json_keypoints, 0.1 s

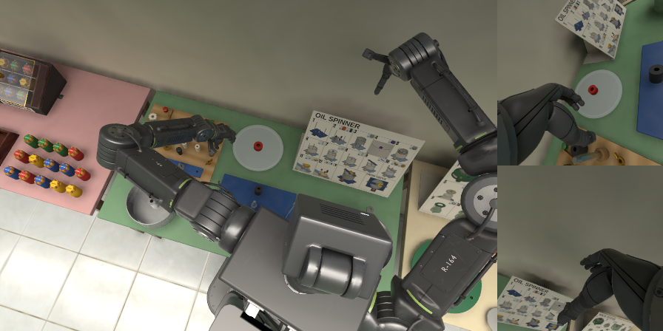R 591 34 1417, 0 0 -100, 100 0 0, 81, tips 13 -10 103, 18 89 104, 3 90 105, -11 90 102, -24 88 86. L 379 405 980, -9 3 -100, -90 43 9, 48, tips 12 -9 105, 20 -70 106, 5 -69 105, -9 -33 55, -18 -32 50. Base. Camera -22 98 2055, 32 16 -93, 51 -86 3
{"right": {"points": [591.1, 34.1, 1536.9, 540.6, 34.0, 1416.9, 641.2, 33.9, 1416.8], "thumb": [12.5, -10.4, 103.3], "index": [17.8, 89.0, 104.3], "middle": [3.3, 89.6, 105.3], "ring": [-10.6, 89.9, 102.2], "little": [-23.7, 87.8, 85.8]}, "left": {"points": [389.7, 402.1, 1099.1, 349.0, 419.9, 982.6, 409.8, 391.1, 976.5], "thumb": [12.4, -9.3, 104.6], "index": [20.3, -69.6, 105.8], "middle": [5.5, -69.3, 105.4], "ring": [-8.7, -33.5, 55.1], "little": [-18.0, -32.3, 49.5]}, "base": [0.0, 0.0, 0.000]}

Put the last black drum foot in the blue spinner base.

{"right": {"points": [591.3, 34.2, 1536.7, 540.7, 34.1, 1416.8, 641.3, 34.0, 1416.6]}, "left": {"points": [423.8, 465.9, 1109.6, 382.1, 484.5, 993.6, 442.8, 455.8, 986.8], "thumb": [12.5, -9.2, 104.6], "index": [20.3, -69.8, 105.8], "middle": [5.4, -69.5, 105.4], "ring": [-8.7, -33.3, 55.1], "little": [-17.7, -32.4, 49.4]}}
